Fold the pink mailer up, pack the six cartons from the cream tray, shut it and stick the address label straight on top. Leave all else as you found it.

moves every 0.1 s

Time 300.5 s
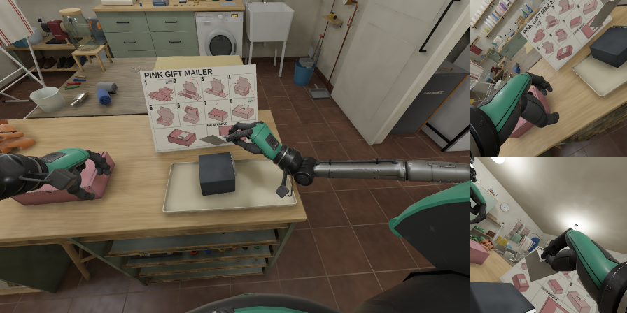C547 R498594357417536543469407519000t514549622i523548624m505552625r490543556l478542551e605556294 L416597320500599511498511401050t515486624i524421626m506421625r490460566l478461560e375553215 E481546

R515504504500479502500
R513503505501479502500
R512505504501479502500
R510506504501479502500
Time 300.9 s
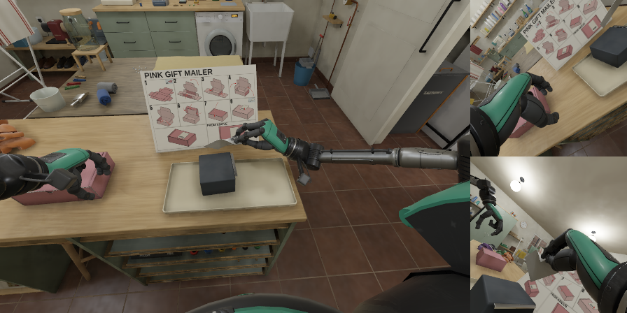C547 R504596358408534518467406508000t514549622i523548624m505552625r490543556l478542551e601555299 L416597320500599511498511401050t515486624i524421626m506421625r490460566l478461560e375553215 E481546

R508506504501479501500
R506506504501479501500
R504506504500480502500
R502506503500481502500
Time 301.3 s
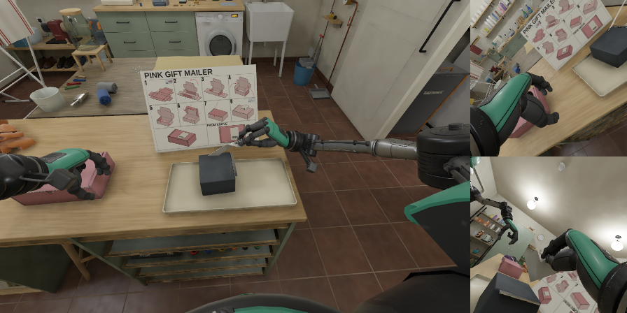C547 R506599358405531492469405498000t514549622i523548624m505552625r490543556l478542551e591559306 L416597320500599511498511401050t515486624i524421626m506421625r490460566l478461560e375553215 E481546

R500503502501488501500t508527484
R499501500501495500500
R500500499500499500500
hold
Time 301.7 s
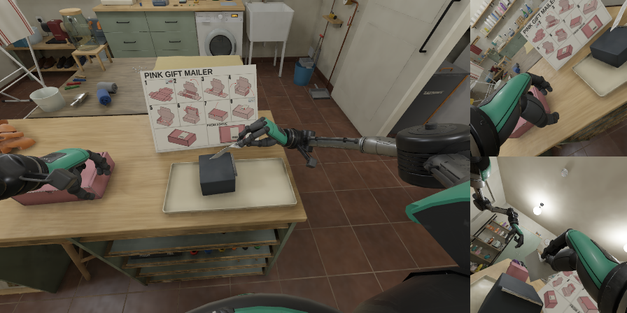C547 R506599358406531484469405495000t514549622i523548624m505552625r490543556l478542551e585561309 L416597320500599511498511401050t515486624i524421626m506421625r490460566l478461560e375553215 E481546

hold
Rt498493502i501504502m497504500l501500500
Rt498489503i501505502m497506500
Rt497486504i501505502m497507501
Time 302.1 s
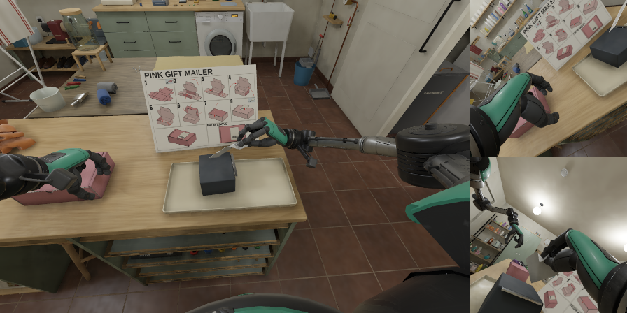C547 R506599358406531485469405495000t512542624i524552626m503556625r490543556l479542551e585561309 L416597320500599511498511401050t515486624i524421626m506421625r490460566l478461560e375553215 E481546

Rt499487503i501504501
Rt500496501i501500500m501499500
Rt502508498i500497499m502496500
Rt504520494
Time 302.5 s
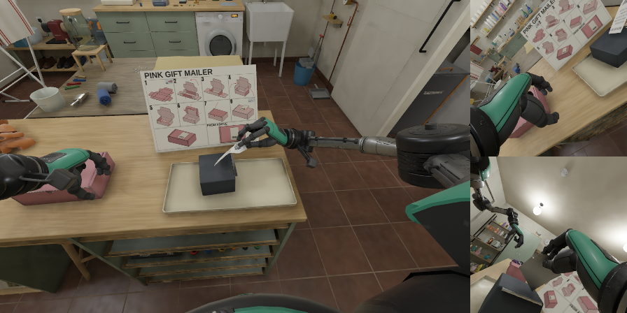C547 R506599358406531485469405495000t512539625i525552626m504556626r490543556l479542551e585561309 L416597320500599511498511401050t515486624i524421626m506421625r490460566l478461560e375553215 E481546

Rt505527490
Rt505526488i499498499
Rt505522489i498496499m500496499
Rt503514492i496492497m501491496
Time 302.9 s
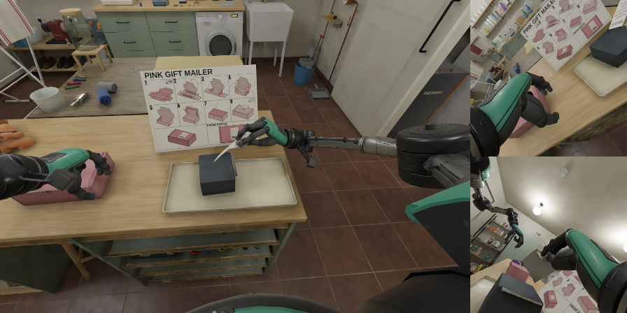C547 R506599358406531485469405495000t514555619i525554626m503560628r490543556l479542551e585561309 L416597320500599511498511401050t515486624i524421626m506421625r490460566l478461560e375553215 E481546

Rt502506496i495488496m501489495
Rt501498500i495485494
Rt500502498i496484493m500501500l501500500
Rt501503499i497487494m500502501
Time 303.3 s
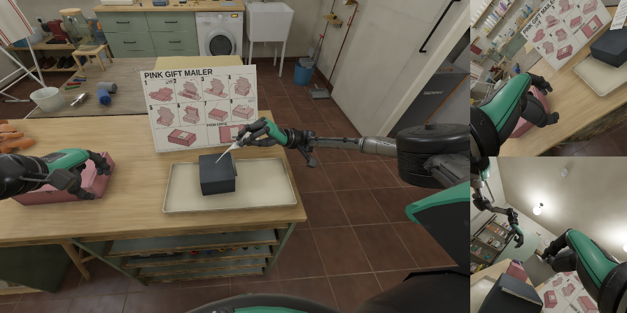C547 R506599358406531485469405495000t510550620i522546623m503559627r490543556l479542551e585561309 L416597320500599511498511401050t515486624i524421626m506421625r490460566l478461560e375553215 E481546

Rt503507499i499492496
Rt506509499i501498499
Rt508510498i503504501
Rt508509497i505509503
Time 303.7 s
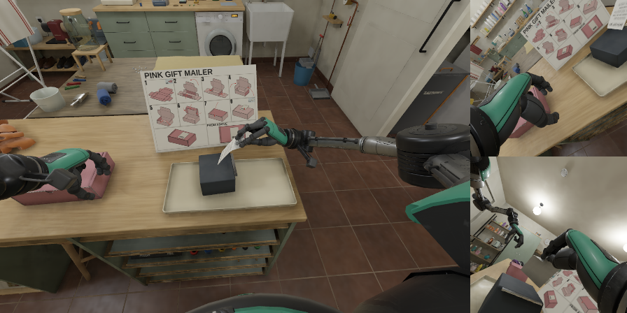C547 R506599358406531485469405495000t511555621i524548624m503562629r490543556l479542551e585561309 L416597320500599511498511401050t515486624i524421626m506421625r490460566l478461560e375553215 E481546

hold
hold
hold
Rt498488503i495493498
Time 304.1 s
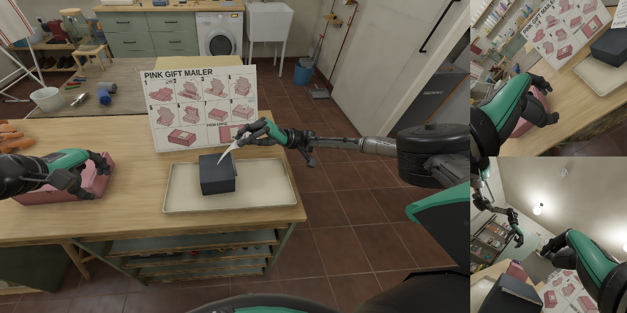C547 R506599358406531485469405495000t515558619i528554626m503562629r490543556l479542551e585561309 L416597320500599511498511401050t515486624i524421626m506421625r490460566l478461560e375553215 E481546

Rt497484503i495494499
Rt497484502i495494498
Rt498487502i497494498
Rt496484502
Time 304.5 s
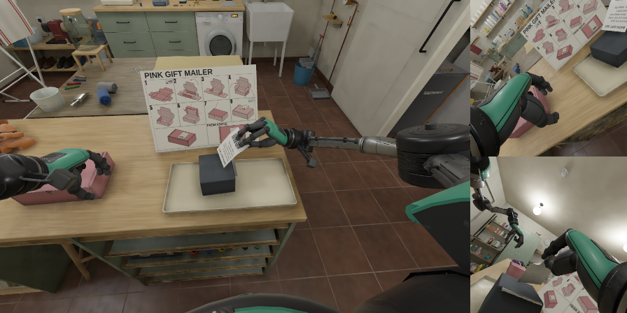C547 R506599358406531485469405495000t510539623i522546624m503560628r490543556l479542551e585561309 L416597320500599511498511401050t515486624i524421626m506421625r490460566l478461560e375553215 E481546

Rt496483503i500499500
Rt497487503i502504501
Rt499499502
Rt502513500i502504501
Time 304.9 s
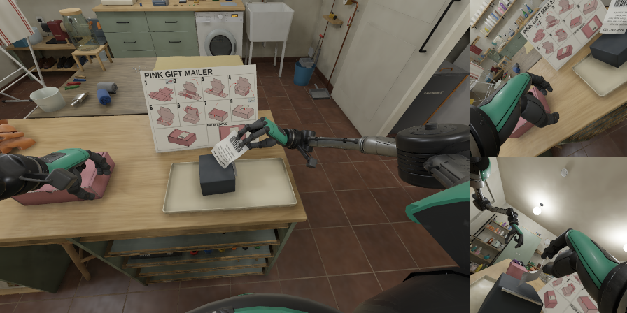C547 R506599358406531485469405495013t507527626i523549624m503560628r490543556l479542551e585561309 L416597320500599511498511401050t515486624i524421626m506421625r490460566l478461560e375553215 E481546

Rt504520498
Rt506527493
Rt505524491
Rt501510495
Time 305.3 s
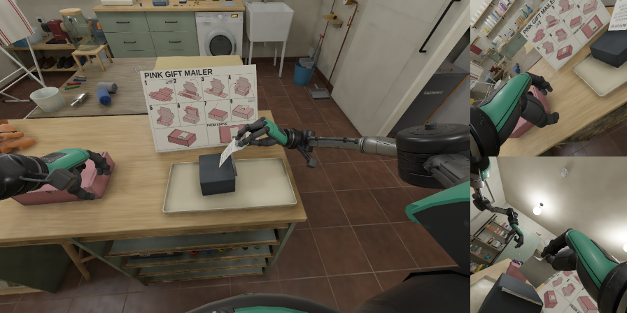C547 R506599358406531485469405495000t511553620i525552625m503561628r490543556l479542551e585561309 L416597320500599511498511401050t515486624i524421626m506421625r490460566l478461560e375553215 E481546

Rt498495499
Rt496484502i499497499m500499500
Rt496481503i498496499
Rt496475504i499499500
